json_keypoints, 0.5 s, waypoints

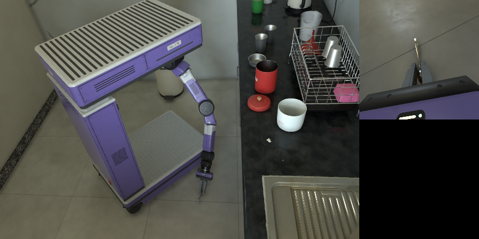R 110 -428 21, -52 -30 -80, -49 87 0, 13. Camera -570 -1403 1859, 38 62 -69, 78 -61 -12
{"arm": {"points": [172.5, -392.3, 117.2, 118.2, -442.2, 21.1, 101.9, -413.2, 21.0]}}

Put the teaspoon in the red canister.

{"arm": {"points": [218.3, -380.2, 117.5, 160.1, -426.0, 21.6, 146.0, -395.9, 21.5]}}
